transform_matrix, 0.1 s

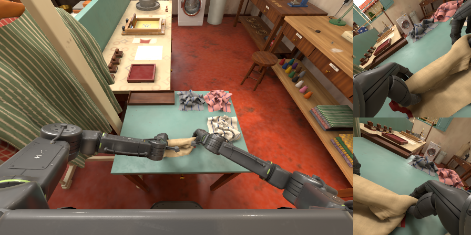R 462 -97 816, 1 29 -96, 100 -5 0, 1, tips 13 34 103, 19 47 105, 5 48 104, -9 36 48, -18 35 43. L 435 55 817, 1 -12 -99, -99 -10 0, 23, tips 12 -19 104, 20 -59 105, 5 -50 105, -8 -35 50, -18 -33 46. Base. Head 0 54. Camera 126 0 1499, 58 0 -82, 0 -100 0
right matrix: 0.048 0.999 0.010 0.462 0.955 -0.049 0.294 -0.097 0.294 -0.004 -0.956 0.816; gripper: 0.001; thumb: 0.013 0.034 0.103; index: 0.019 0.047 0.105; middle: 0.005 0.048 0.104; ring: -0.009 0.036 0.048; little: -0.018 0.035 0.043
left matrix: 0.101 -0.995 0.008 0.435 -0.987 -0.101 -0.124 0.055 0.124 0.005 -0.992 0.817; gripper: 0.023; thumb: 0.012 -0.019 0.104; index: 0.020 -0.059 0.105; middle: 0.005 -0.050 0.105; ring: -0.008 -0.035 0.050; little: -0.018 -0.033 0.046
base: 0.000 0.000 0.000
head: 0.000 0.950

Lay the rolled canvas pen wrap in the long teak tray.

right matrix: 0.045 0.999 0.018 0.462 0.957 -0.048 0.286 -0.097 0.287 0.004 -0.958 0.824; gripper: 0.000; thumb: 0.013 0.035 0.103; index: 0.019 0.046 0.104; middle: 0.005 0.047 0.104; ring: -0.009 0.036 0.049; little: -0.018 0.035 0.044
left matrix: 0.097 -0.995 0.008 0.436 -0.987 -0.098 -0.125 0.055 0.125 0.004 -0.992 0.825; gripper: 0.008; thumb: 0.013 -0.022 0.104; index: 0.020 -0.056 0.104; little: -0.017 -0.033 0.046
head: 0.002 0.950
